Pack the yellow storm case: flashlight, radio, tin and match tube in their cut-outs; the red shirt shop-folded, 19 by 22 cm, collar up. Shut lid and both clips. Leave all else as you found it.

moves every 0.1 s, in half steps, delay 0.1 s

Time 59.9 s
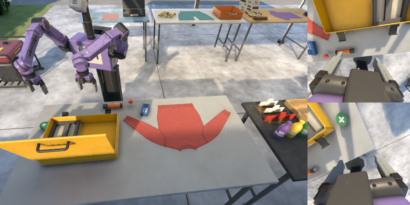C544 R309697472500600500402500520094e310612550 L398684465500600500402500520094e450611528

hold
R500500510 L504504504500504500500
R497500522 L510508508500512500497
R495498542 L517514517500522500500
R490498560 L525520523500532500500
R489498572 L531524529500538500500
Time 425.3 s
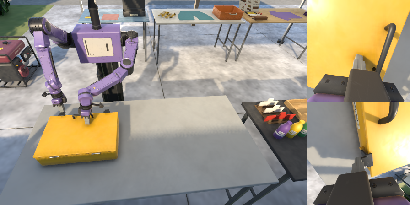C544 R349724448503597478511478403000e342594494 L399720423487598483489516598000e459658495

L496524498
hold
hold
R498504496 L496524498502502502500
hold
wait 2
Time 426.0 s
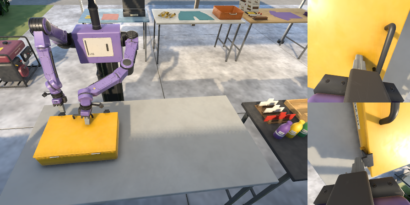C544 R349724448502597477511477403000e343594494 L399720423487598484489515598000e459658495

R500504494 L496522498
R500502494498500500500 L498520498
R500498498 L498508500
R498494506498502500500 L500492502
R498490514498502500500 L504466504
R497486522498502500510 L508438508502500502510
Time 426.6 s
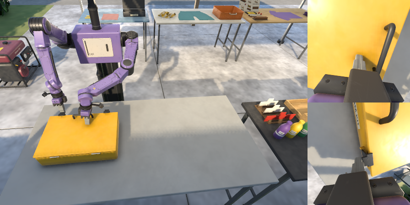C544 R349723448502597476510476403000e343593495 L399720423486598484490514598000e460657495

R499482528498500500508 L517426517500500502507e544474496
R499480528498500500507 L527430527500502500506e554478498
R497478524 L541448537e570486503
R495478520500500500511 L552462544500500496511e580488509
R495476518 L560474552e588492515
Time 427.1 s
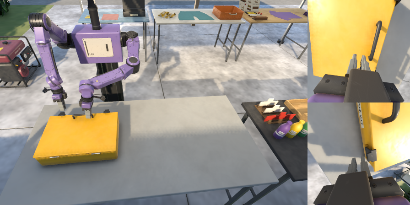C544 R348720453502597475510475404015e343589499 L403707427486598484490514598015e470653495

R495476520502500500510 L562478556500500496510e585492519
R495474522 L564478558498500496500e585486523
R495474520502500500511 L564478558498500494511e581484527
R493474520 L564478558e575488529
R493474518502500500510 L564480558500498496510
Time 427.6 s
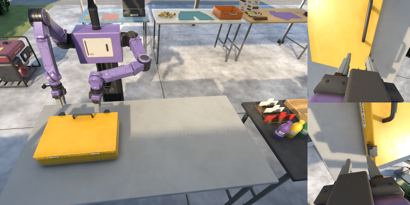C544 R347714458502597476510475404047e342584504 L417701439489598482490517598047e488650499

R493474518 L560486560500498496500
R493474520502500500510 L558492566500498494511
R491476520504500500500 L554498570500500494500
R491474520504500500511 L553500572500500494510e561492542
R491476518 L551502572500500494500e556498544
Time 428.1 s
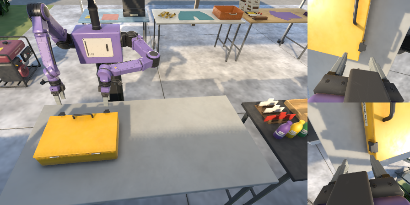C544 R345708462502597477510477403078e340580510 L429699453492598481490518598078e503647506

R491474518502500500510 L551502572500498494510e554496546
R491474518502500500500 L551500572500498494500e552492548
R491474520502500500506 L552500570500500494506e552492552
R493478518 L546500564502500494500e542494546
R494482514502500500500 L536502551
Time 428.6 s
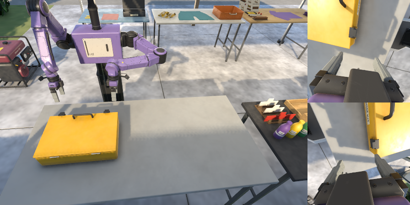C544 R344703466503598479510479403094e337576517 L440698468496598480490519598094e515646516

L523502533
hold
hold
hold
hold
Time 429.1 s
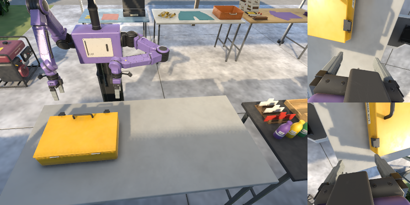C544 R343701467503598480510479403094e336574520 L444699473498598482490518598094e520645522

hold
hold
hold
hold
hold
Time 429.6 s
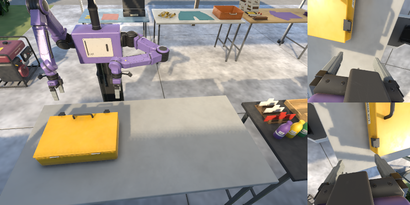C544 R343701467502598480510479403094e336574519 L444699473498598482490518598094e520645522

hold
hold
hold
hold
hold
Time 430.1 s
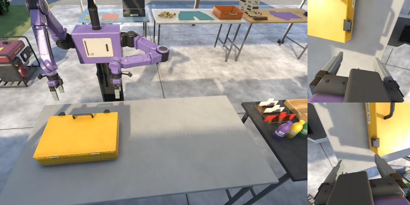C544 R343701467503598480510479403094e336574519 L444699473498598482490518598094e520645522

done
